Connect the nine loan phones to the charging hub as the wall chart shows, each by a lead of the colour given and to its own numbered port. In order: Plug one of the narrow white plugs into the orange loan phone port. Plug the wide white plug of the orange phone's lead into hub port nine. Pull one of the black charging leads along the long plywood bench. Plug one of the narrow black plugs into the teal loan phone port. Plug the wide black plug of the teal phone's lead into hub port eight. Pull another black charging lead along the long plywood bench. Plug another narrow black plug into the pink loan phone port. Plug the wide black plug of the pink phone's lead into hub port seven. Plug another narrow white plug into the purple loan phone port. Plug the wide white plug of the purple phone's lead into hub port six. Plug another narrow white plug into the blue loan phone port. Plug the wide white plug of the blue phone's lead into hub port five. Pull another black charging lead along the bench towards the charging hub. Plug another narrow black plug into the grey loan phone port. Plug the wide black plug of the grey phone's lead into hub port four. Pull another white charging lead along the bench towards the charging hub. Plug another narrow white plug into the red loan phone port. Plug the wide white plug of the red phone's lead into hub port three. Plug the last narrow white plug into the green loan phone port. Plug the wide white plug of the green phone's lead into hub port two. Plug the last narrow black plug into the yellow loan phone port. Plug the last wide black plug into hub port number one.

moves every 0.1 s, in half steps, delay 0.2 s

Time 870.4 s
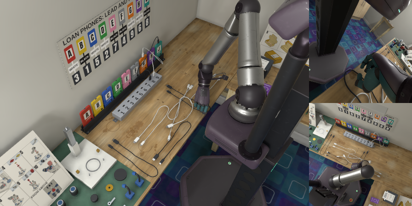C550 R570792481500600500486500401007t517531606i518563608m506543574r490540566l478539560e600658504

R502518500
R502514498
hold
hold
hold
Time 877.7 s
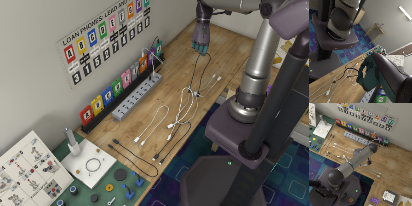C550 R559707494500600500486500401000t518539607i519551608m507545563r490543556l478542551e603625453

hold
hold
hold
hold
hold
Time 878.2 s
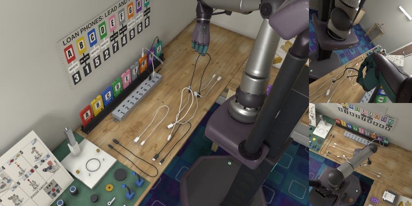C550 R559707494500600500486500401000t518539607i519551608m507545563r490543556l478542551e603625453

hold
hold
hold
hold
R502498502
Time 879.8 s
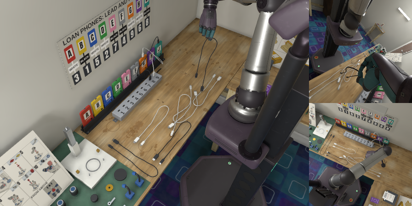C550 R569704519499600499486499401000t518539607i519551608m507545563r490543556l478542551e606631470

R505494515
hold
hold
hold
hold
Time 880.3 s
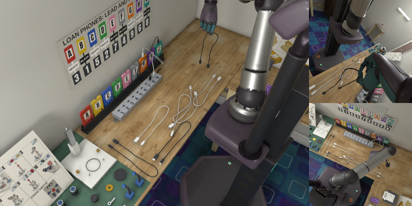C550 R571702525500600500486500401000t518539607i519551608m507545563r490543556l478542551e606633475

hold
hold
hold
hold
hold
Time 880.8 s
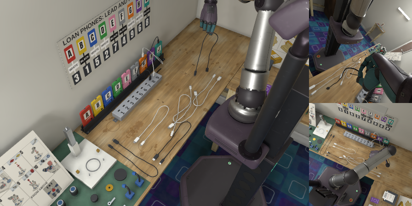C550 R571702525500600500486500401000t518539607i519551608m507545563r490543556l478542551e606633475

hold
hold
hold
hold
hold
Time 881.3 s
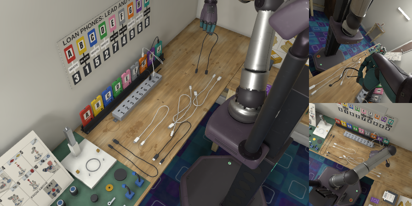C550 R571702525500600500486500401000t518539607i519551608m507545563r490543556l478542551e606633475

hold
hold
hold
hold
hold
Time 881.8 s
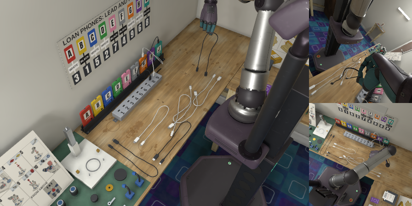C550 R571702525500600500486500401000t518539607i519551608m507545563r490543556l478542551e606633475

hold
hold
hold
hold
hold
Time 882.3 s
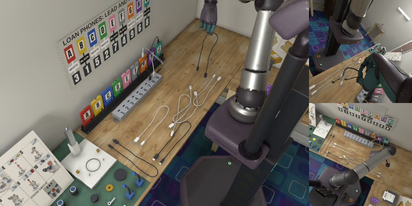C550 R571702525500600500486500401000t518539607i519551608m507545563r490543556l478542551e606633475

hold
hold
hold
hold
hold
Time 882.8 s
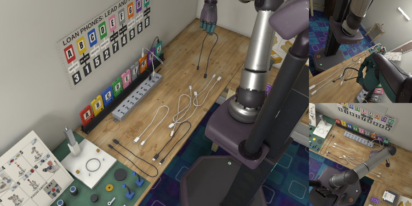C550 R571702525500600500486500401000t518539607i519551608m507545563r490543556l478542551e606633475

hold
hold
hold
hold
hold
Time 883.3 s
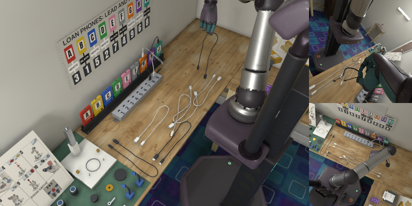C550 R571702525500600500486500401000t518539607i519551608m507545563r490543556l478542551e606633475

hold
hold
hold
R499498516506500499500
R499500535514500497500
R495502560522500498500
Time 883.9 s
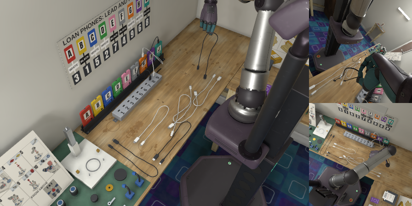C550 R571702525500600500486500401000t518539607i519551608m507545563r490543556l478542551e606633475

R494502573526500497500
R490504583526500497500
R488506586526500497500
R486510588524500497500
R484512587520498498500
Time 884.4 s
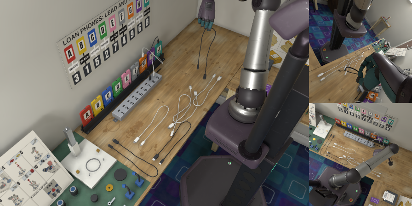C550 R569703537501599513486513402000t518539607i519551608m507545563r490543556l478542551e605636480

R480514587514498497500
R476518586
R473526585506500499500
R472534579
R472548566
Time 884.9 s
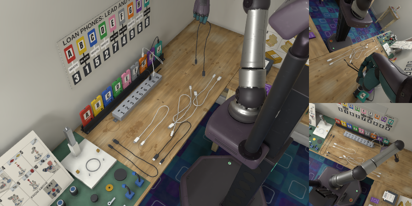C550 R566705556503597524487524404000t518539607i519551608m507545563r490543556l478542551e601644491

R469558551
R463566521
R458568492
R455568466
R454564452
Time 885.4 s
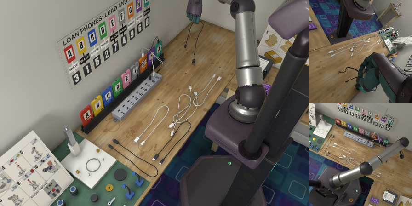C550 R559715569503597525487525404000t518539607i519551608m507545563r490543556l478542551e594657503

R456558441
R455556437
R459556437
R466558439
R493558442496500501500
